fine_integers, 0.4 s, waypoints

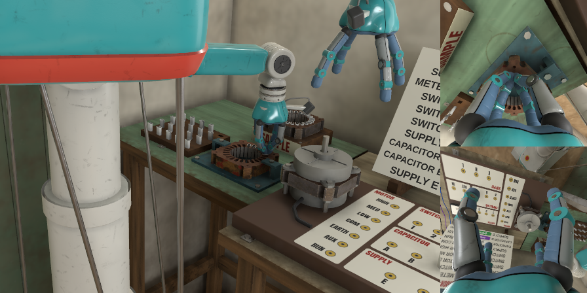R 417 -7 322, 0 0 -100, 0 100 0, 126, tips 0 -73 123, 72 0 123, 0 72 123, -72 0 123. L 425 341 51, 1 1 -100, 50 -87 0, 0, tips 0 4 123, 5 0 124, 0 -4 122, -5 0 122. Base. Camera -24 -689 534, 28 87 -40, 96 -28 6
41700,-720,32228,-38,-31411,-22,12610,0,-7257,12321,7237,0,12328,0,7240,12327,-7237,0,12328,42541,34088,5129,-30275,-8090,-266,0,0,422,12269,520,0,12364,0,-411,12234,-527,0,12234,0,0,0

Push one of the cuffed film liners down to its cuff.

41933,-597,32157,-38,-31391,-2,12610,0,-7253,12323,7235,0,12329,0,7235,12329,-7235,0,12329,42043,34583,6627,-30250,-8163,-72,0,0,-1281,10617,-2123,0,9570,0,2037,9695,1973,0,9696,13,2,0
